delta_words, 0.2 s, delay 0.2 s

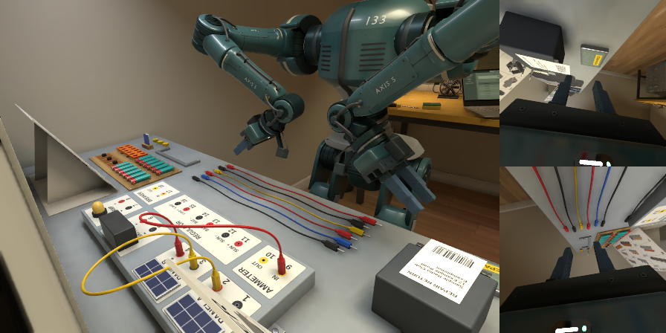R -37 279 803, -58 63 51, -67 -1 -75, 40. L 286 278 450, 48 64 -60, 78 0 63, 40. Base. Camera 397, -3 39 92, 100 7 0

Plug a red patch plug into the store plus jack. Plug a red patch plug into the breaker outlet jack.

R right 0 tipaway 0 L right 0 tipaway 0 B498473501
